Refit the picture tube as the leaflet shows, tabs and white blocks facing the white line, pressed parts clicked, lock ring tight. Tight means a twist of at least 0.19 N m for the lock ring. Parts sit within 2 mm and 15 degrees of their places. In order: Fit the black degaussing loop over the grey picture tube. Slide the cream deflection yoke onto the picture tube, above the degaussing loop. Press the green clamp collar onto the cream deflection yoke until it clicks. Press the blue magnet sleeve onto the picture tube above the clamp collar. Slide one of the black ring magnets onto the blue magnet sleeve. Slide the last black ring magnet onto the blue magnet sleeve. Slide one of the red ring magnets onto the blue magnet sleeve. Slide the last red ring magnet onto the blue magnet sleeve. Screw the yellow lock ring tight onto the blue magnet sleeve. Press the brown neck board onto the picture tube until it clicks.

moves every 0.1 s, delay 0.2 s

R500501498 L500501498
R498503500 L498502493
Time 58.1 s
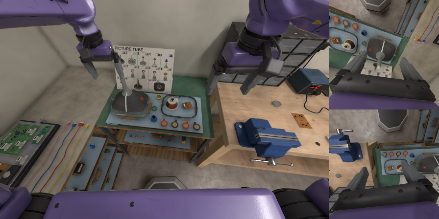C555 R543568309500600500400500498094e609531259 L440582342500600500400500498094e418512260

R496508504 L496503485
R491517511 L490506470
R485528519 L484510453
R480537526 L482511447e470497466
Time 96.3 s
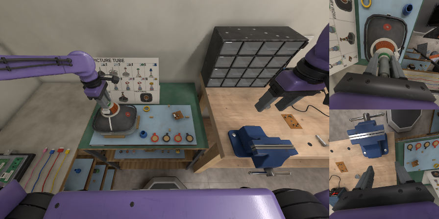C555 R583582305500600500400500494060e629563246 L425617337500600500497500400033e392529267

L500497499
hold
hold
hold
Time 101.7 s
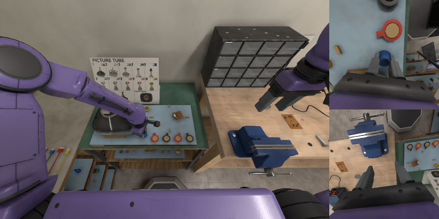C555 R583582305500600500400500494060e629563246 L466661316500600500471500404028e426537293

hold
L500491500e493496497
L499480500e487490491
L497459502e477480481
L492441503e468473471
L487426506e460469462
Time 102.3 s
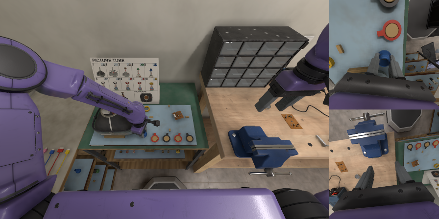C555 R583582305500600500400500494060e629563246 L466657316500600500471500404028e423534290

L483417508e457470456
L479414510e458474453
L478412510e463478453
L476412511e468482454
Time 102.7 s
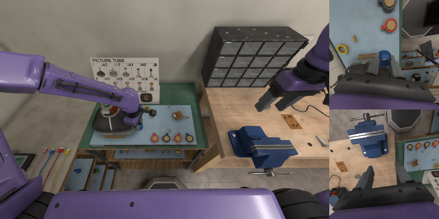C555 R583582305500600500400500494060e629564246 L461634319500600501471501404028e411525278

L475411511e474485457
L471413514e479489462
L466417516e482492468
L457429521e483498476
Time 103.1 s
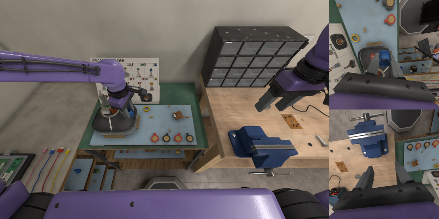C555 R583582305500600500400500494060e629563246 L454607322500600501471501404028e401520265

L448444525e484503484
L441466529e483509493
L438486530e482513500
L446506526e483515505
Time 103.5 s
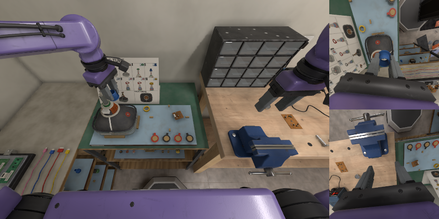C555 R583582305500600500400500494060e629563246 L438588330500600500471500404028e396520259

L459521520e485516508
L475528512
L488528506
L495520502
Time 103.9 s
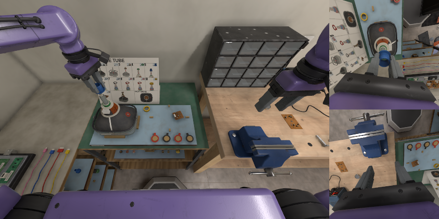C555 R583582305500600500400500494060e630564246 L426592336500600500471500404028e392525260

hold
hold
hold
hold
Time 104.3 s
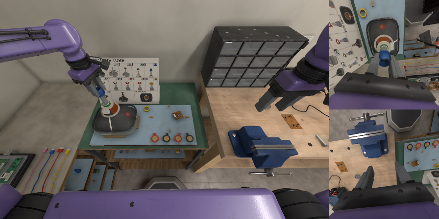C555 R583582305500600500400500494060e629563246 L425597336500600500471500404028e391526261

hold
L500501500
L501503500
L501506500
L501507500
L500508500
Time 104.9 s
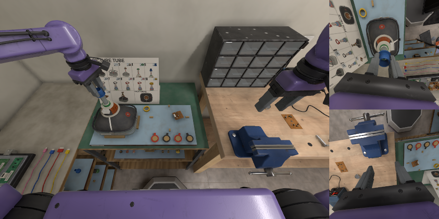C555 R583582305500600500400500494060e629563246 L425598336500600500471500404028e391527262

L500508500
hold
L500504500
hold
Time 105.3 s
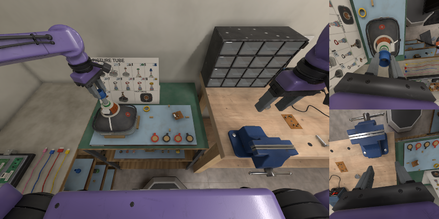C555 R583582305500600500400500494060e629563246 L425600336500600500471500404028e390527262

hold
hold
L500506500
L500513500
L500522500e495508505
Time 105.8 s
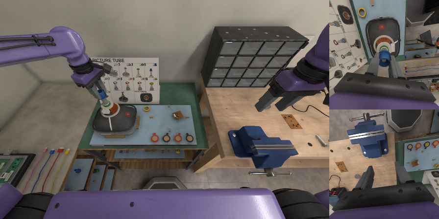C555 R583582305500600500400500494060e629563246 L425601336500600500471500404028e390527262

L500527500
L500527500
L500523500
L500518499
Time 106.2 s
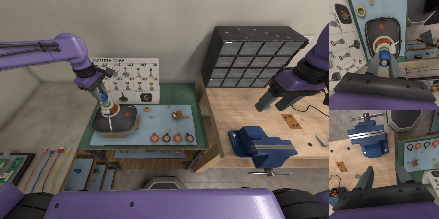C555 R583582305500600500400500494060e629563246 L425607337500600500471500404028e390529264

L500513499
L500509499
L500504500
L500501500
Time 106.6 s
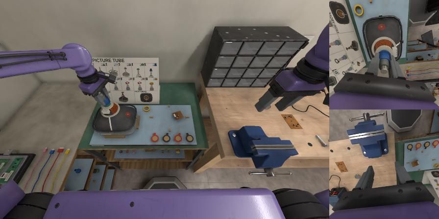C555 R583582305500600500400500494060e629563246 L425612337500600500471500404028e389531265

L500498500
L500497500
hold
hold
hold
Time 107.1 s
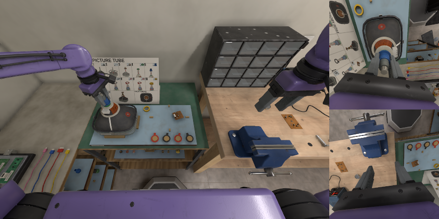C555 R583582305500600500400500494060e629563246 L425612336500600500471500404028e389530265

L500498500
L500499500500500500520
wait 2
L500501499
hold
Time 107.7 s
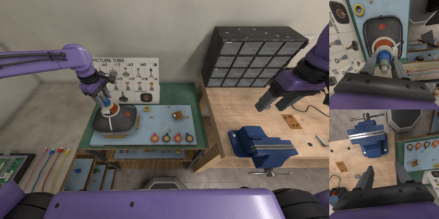C555 R583582305500600500400500494060e629563246 L425612337500600500471500404048e389530265

hold
hold
hold
L500492500e498500498
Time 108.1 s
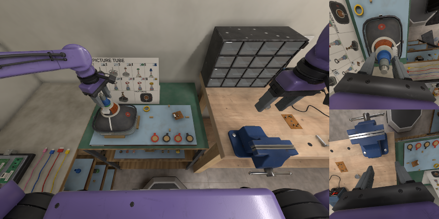C555 R583582305500600500400500494060e629563246 L425612336500600500471500404048e389530265

L501481500e499497495
L503462499e502491490
L509447496500502500508e507484487
L528448489500511500500e512482489
L550460482500522500500e516484496
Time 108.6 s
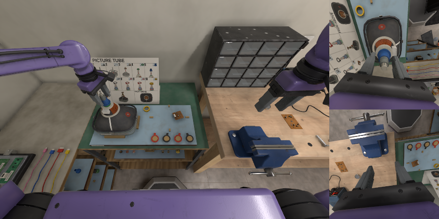C555 R583582305500600500400500494060e630564246 L426604336500600500471500404056e390528263

L567483475500533500500e518489506
L575503473500540500500e519494515
L575523472499542500500e520500524
L572538473499540500500e522505531
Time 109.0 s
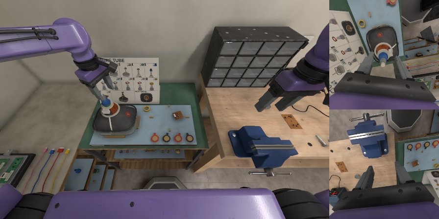C555 R583582305500600500400500494060e629563246 L440594332500600501451500413056e395524263

L568551474499536500500e525509536
L564558476500533499500e529513539
L561563477500533499500e532517542
L559565478500534498500e536522544
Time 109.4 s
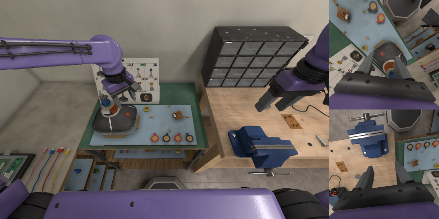C555 R583582305500600500400500494060e629563246 L461605324499600500420499440056e402526273

L558567478500535498500e540527545
L558568478500536498500e545531544
L557569478500535499500e549536542
L555568479500533499500e551540538
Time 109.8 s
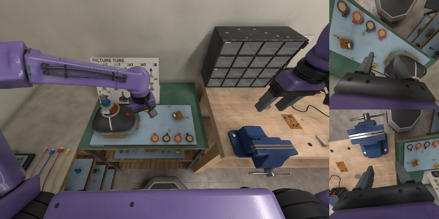C555 R583582305500600500400500494060e629563246 L481627317499600500403499475056e414532286

L548566482500529499500e547541532
L538562485500524498500e541540526
L525552490500517498500e529534519
L513541494e519525512
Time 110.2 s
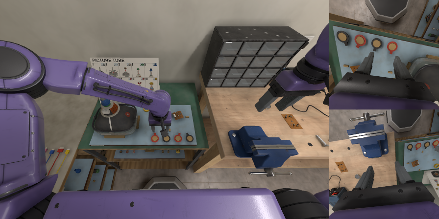C555 R583582305500600500400500494060e629563246 L494644312499600500400499504056e429544297

L506527498e510516507
L502515499e505509503
Le501503501
hold
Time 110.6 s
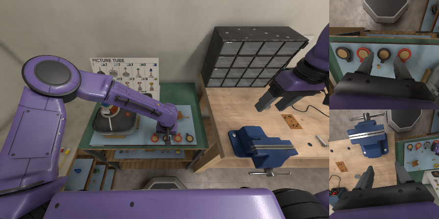C555 R583582305500600500400500494060e629564246 L499656310500600499401500515056e434550300

hold
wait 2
L499504500
L499509500500499500500
L499513500
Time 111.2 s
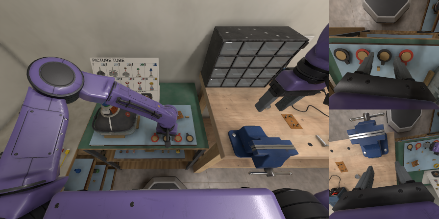C555 R583582305500600500400500494060e629563246 L499657310500600500401500516056e434551300

L499514500
hold
L499506500
hold
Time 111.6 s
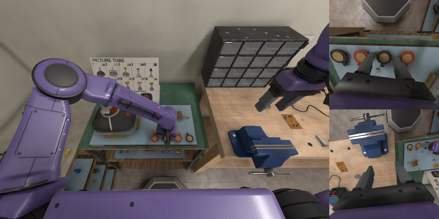C555 R583582305500600500400500494060e629563246 L499661310500600500401500515056e435552301

hold
hold
L500500500500500500460
L500500500500500500460
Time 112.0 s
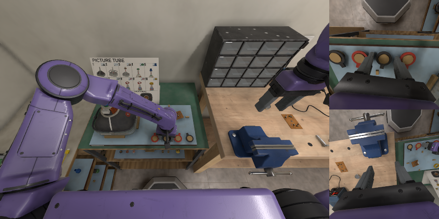C555 R583582305500600500400500494060e629563246 L499662310500600500401500515056e435553301

L500500500500500500460
L500500500500500500490
L500500500500500500490
L500500500500500500490
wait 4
L500492500e497497499
L499482500500502500500e492492497
L493465502500509500500e481485494
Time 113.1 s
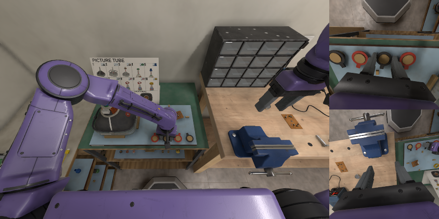C555 R583582305500600500400500494060e629563246 L499662310500600500401500515041e435553301

L485451505500518500500e468479490
L474439510500530500500e452478486
L463434513500539501500e441481481
L454432516500548501500e435487477
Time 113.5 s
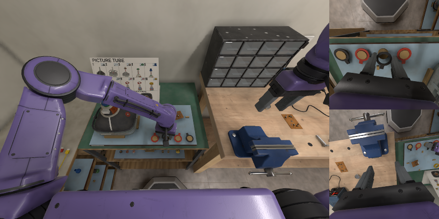C555 R583582305500600500400500494060e629563246 L497652311501600500403500525041e427547299

L449432518500553501500e434493474
L447432519500557501500e436498472
L446433519500558501500e442501471
L445434519500559501500e448504470
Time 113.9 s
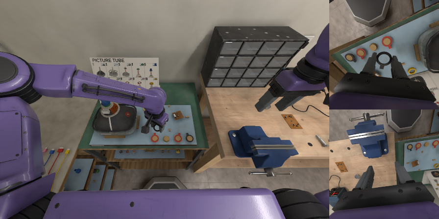C555 R583582305500600500400500494060e629563246 L484631316501600500426500567041e407544291

L445434519500558501500e455505470
L444435520500556501500e461505471
L442437520500554501500e467506474
L440442521500555501500e471508477
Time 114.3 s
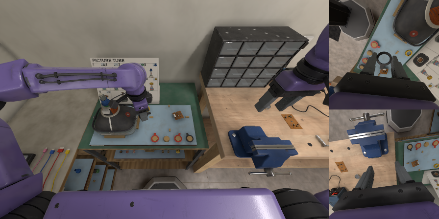C555 R583582305500600500400500494060e629563246 L466609322501600501484500599041e392545282

L438450522500557501500e475511480
L438462522500558501500e478515484
L438475522500558501500e480519487
L438489522500554501500e481523489
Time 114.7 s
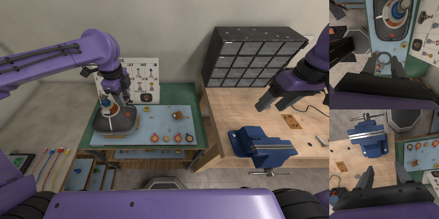C555 R583582305500600500400500494060e629564246 L450594328501600500534499594041e383549275

L440501521500549501500
L450513517500537501500
L464523512500525501500
L479531507500514501500
